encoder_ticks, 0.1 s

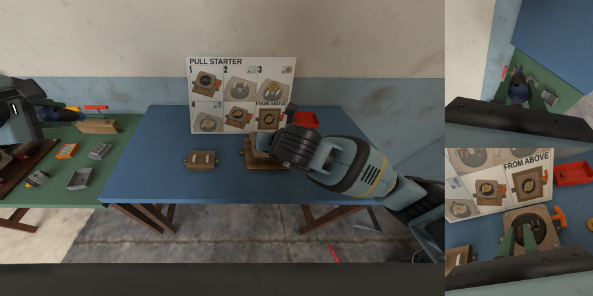R joints 84 36 -61 126 -157 96 67, 549 -150 109, 74 -1 -68, -1 -100 1, 18. L joints 143 85 -96 136 61 -76 154, 488 382 256, 75 11 -65, -64 -12 -76, 33. Torso joints 375. Base. Head 0 50. Camera 203 0 473, 64 0 -76, 0 -100 0
3002,2461,1353,3476,261,3141,2815,18,3671,3011,961,3599,2741,1181,3801,33,375,0,0,2048,2047,2616

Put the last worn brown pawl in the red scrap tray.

3001,2461,1344,3469,258,3129,2819,18,3672,3012,962,3599,2741,1181,3800,24,375,0,0,2048,2047,2615
